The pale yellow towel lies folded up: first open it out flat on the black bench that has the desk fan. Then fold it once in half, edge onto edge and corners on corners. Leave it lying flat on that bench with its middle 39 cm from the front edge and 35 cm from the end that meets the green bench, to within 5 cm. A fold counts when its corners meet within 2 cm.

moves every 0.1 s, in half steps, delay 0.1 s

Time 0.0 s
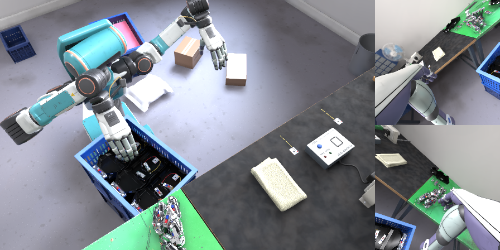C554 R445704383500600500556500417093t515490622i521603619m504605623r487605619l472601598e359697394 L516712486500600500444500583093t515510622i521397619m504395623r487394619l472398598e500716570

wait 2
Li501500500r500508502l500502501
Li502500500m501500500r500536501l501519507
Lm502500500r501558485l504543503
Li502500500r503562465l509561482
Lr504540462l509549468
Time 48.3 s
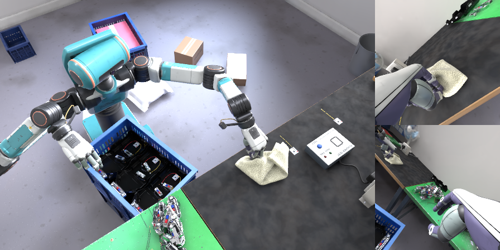C554 R415725374519597483573474437030t515525622i523570623m507570623r491531579l482532571e323735386 L556763402505600492442510581000t517453618i523444621m506446621r492471564l483469556e522751499

L500494498498500498500
L500486498495500495500
L496476499491498494500e503492514
L494466499488498492500i499506498
L493460497486498488500
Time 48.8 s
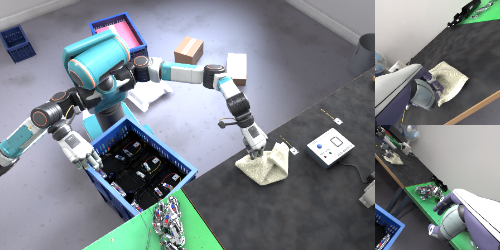C554 R415725374519597483573474437030t515525622i523570623m507570623r491531579l482532571e323735386 L556760402509599487442516580000t517452617i523444621m505448620r492471564l483469556e522750501

L495464497486498490500t498509504i500494501m501495503r499497514l499499514
L498478498t498505505i500497501m501498503
L498492500498500498500m501500503
Lt499500502m500503501
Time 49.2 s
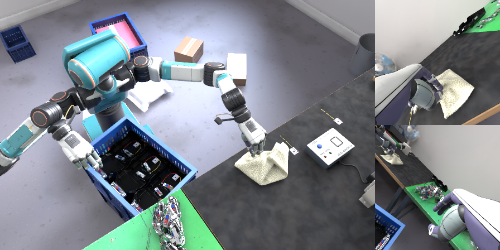C554 R415725374519597483573474437030t515525622i523570623m507570623r491531579l482532571e323735386 L555754401515597480442525578000t515457621i523440622m506446622r491469577l482469568e523750503

Li500502500l500499502
Lt500502500i500504499m500498500
Lt500506500i500501500m500494500
L498502502502498502500t500509500i500496501m500491500
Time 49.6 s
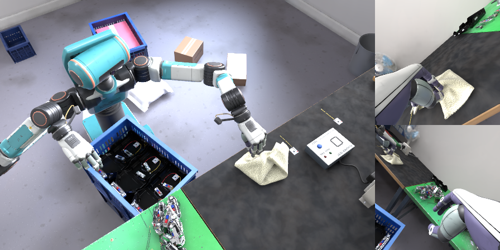C554 R415725374519597483573474437030t515525622i523570623m507570623r491531579l482532571e323735386 L555754401515597480442525578000t515458622i523443622m506446623r491468579l482468570e523750503

L499506504505498505500t500511499i500491501m500489499
L499506504507498505500t500512500i500489501m500489500
L499506504507498505500t500512500i500489501m500489500
L499508504507496505500i500493500
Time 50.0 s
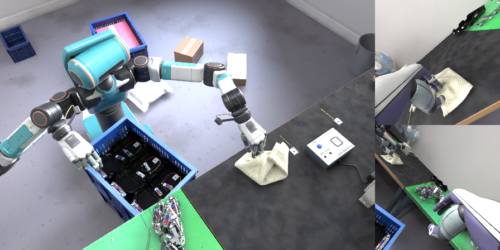C554 R415725374519597483573474437030t515525622i523570623m507570623r491531579l482532571e323735386 L555755402512598484440520578022t515471622i523434623m506433623r491468579l482468570e522749502

L499508504507496505500
L499506504507498505500
L499506504507498507500
L499508504507498507500
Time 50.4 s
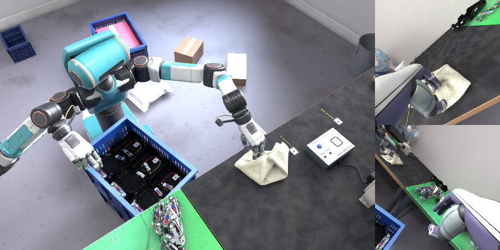C554 R415725374519597483573474437030t515525622i523570623m507570623r491531579l482532571e323735386 L555757403509599489438514577034t515477622i524428623m506428623r491468579l482468570e522749500

L499508504507498505500
L499508504505496503500
L498512502502498502500
L498518500502500502500
